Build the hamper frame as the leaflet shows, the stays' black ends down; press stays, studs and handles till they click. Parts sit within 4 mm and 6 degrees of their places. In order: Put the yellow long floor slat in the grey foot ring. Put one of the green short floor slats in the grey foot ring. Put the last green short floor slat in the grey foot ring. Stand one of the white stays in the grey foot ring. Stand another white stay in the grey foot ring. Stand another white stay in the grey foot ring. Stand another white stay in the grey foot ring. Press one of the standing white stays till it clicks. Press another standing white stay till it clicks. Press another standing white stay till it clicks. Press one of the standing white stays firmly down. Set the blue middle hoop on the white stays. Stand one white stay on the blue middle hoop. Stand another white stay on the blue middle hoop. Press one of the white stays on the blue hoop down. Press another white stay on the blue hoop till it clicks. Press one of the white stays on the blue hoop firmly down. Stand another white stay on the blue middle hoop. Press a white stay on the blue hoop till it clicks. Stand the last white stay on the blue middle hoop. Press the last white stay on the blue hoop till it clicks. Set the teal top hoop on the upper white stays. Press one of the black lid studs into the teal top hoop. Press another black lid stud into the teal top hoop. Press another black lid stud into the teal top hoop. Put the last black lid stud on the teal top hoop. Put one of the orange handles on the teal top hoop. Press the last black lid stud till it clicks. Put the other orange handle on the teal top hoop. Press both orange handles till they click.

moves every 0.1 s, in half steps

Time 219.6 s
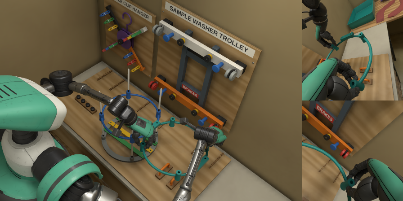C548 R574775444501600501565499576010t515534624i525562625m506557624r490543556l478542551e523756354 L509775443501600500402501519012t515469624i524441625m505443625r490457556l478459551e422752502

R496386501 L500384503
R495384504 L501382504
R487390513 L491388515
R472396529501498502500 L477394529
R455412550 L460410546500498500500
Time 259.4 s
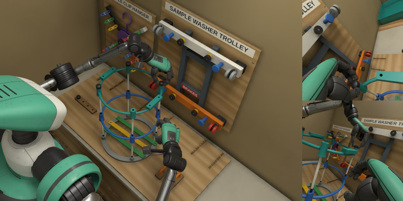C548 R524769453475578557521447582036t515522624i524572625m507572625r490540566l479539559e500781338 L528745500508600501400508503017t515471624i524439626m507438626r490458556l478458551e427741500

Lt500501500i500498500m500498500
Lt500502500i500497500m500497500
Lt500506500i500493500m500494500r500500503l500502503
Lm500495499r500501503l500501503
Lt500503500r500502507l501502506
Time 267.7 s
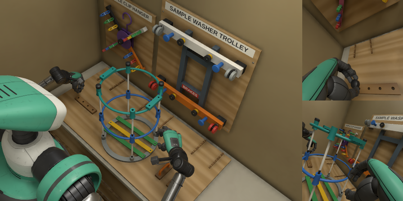C548 R526780451470581551504448585023t515528624i524566625m507567625r490540566l479539559e499783341 L428815553509600501467504406014t515468624i524439625m506438625r490458556l478458551e346788483

R510554497498476494500t500501500i500499500m499500500r500500501l500500501 L529390447489538483500t503480493i498511496m499509496
R513554497498476491500t500506499i500498500m500498500r500500499l500500499 L529390449489538483500
R513554497500476490500t499493502i501504501m500503502r500500501l500500501 L529390452492540483500
R515554496503476490500 L529388452495540484500
R516554495503474490500 L529388452496540482500
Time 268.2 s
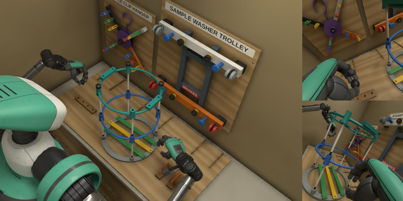C548 R530797449465583543479448583022t515529624i524566625m506566625r490540566l479539559e501785348 L437782538523597488434507425014t515468624i524440625m506439624r490457556l478458550e346783490

R519554495503474490500 L531390453499542483500
R519552495501476489500 L536392452502544483500
R521550494503476488500 L540394448503544485500
R519550492504476489500 L544398445505544486500
R519550492504476489500 L550404441509546488500
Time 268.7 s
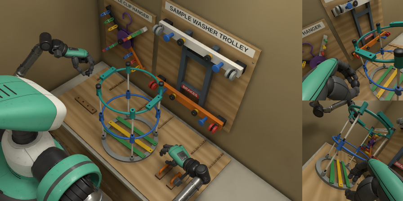C548 R535812448464585537455449573024t515527624i524566625m506567625r490540566l479539559e505785358 L448754523529594481411519458014t515468624i524440625m506439624r490457556l478458550e355775503

R519550492506476488500 L556410436513546490500
R521548494506478488500 L564420427515546493500e586460542
R516544495504482489500 L571432422515548496500e598462535
R509538498501486492500 L576444415514546499500e605458527
R503534500501492494500 L580458411517544502500e608458517
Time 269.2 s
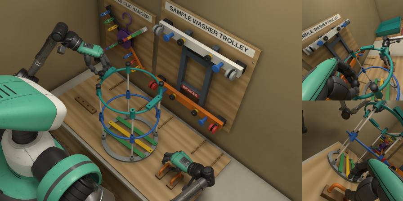C548 R538824447465587534439451562024t515527624i524566625m506567625r490540566l479539559e509783368 L466735502523596484403524502014t515468624i524440625m506439624r490457556l478458550e378764514

R498524504500496497500 L582470407518542504500e608458504
R497516505 L583480405518540506500e606458493
R497508502 L583492405516538508500
L583502405515536509500
L583512405513532510500
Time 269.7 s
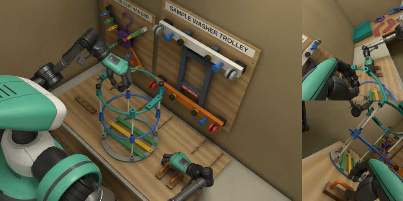C548 R538827447466588534438452561024t515527624i524566625m506567625r490540566l479539559e508783370 L488733476511599493409512541014t515468624i524440625m506439624r490457556l478458550e407752511

L579520410512530509500e578466467
L556530436509520505500e541476481
L531536465504510502500e512496493
L511524489
Lt502483495i497510497m500507498
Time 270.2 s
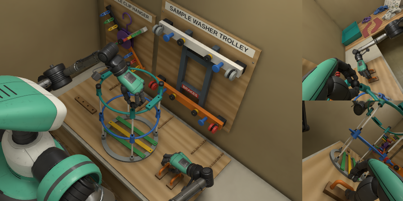C548 R538827447466588534438452561024t515527624i524566625m506567625r490540566l479539559e508783370 L498740464506600498415506553014t515468624i524440625m506439624r490457556l478458550e418747506

Lt501486496i498508497m501505498
L500500500500500500500
hold
hold
R494510505 L500510500
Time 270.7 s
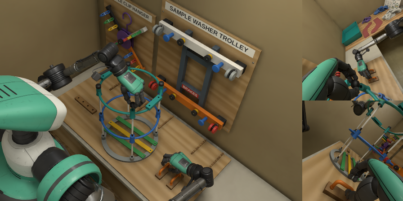C548 R538827447466588534438452561024t515527624i524566625m506567625r490540566l479539559e508783370 L498740464506600498415506553014t514469624i524440625m507439625r490457556l478458550e418748506

R490520510 L500520500498500501500
R490524510500502500500 L500522500
R492520509 L501518502
R494514505
R498504501 L500502497
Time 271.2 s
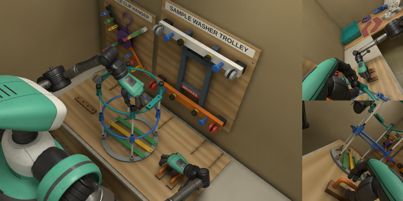C548 R536833450466587534438452562024t515527624i524566625m506567625r490540566l479539559e507784371 L498745464505600498415505553014t514469624i524440625m507439625r490457556l478458550e416750506

hold
hold
Rt500504500i500498500m500497500 L500504500
Rt500506500i500496500m500495500 L500508500502500499500t503485496
Rt500506500i500496500m500495500
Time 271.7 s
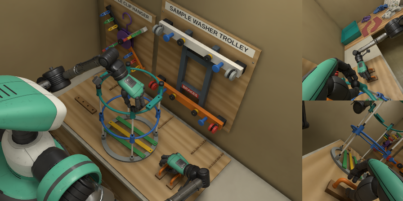C548 R536832450466588534438452562017t515531625i524563625m506563626r490540566l479539559e507784371 L498746464506600498415506553014t515469624i524440625m507439625r490457556l478458550e416751506

Rt500505500i500496500m500495500
Rt500505500i500496500m500495500
Rt500505500i500495500m500495500
Rt500505500i500495500m500494500
Rt500502499i499500500m500498499
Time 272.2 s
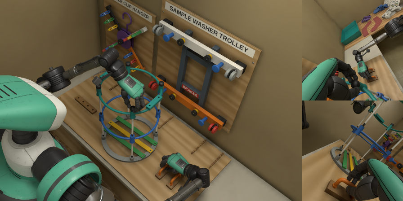C548 R536832450466587535438452562008t515535625i525559626m506558627r490540566l479539559e507784371 L498746464506600498415506553014t515469624i524440625m507439624r490457556l478458550e416751506

Rt501510496i499497498m500495497r500500499l500500499
Rt502518493i498493497m500492495r500500497l500500497 L500500500
Rt502522491i498490496m499490494l501500497
Rr500500497
Rm499490495r500500497l501501498
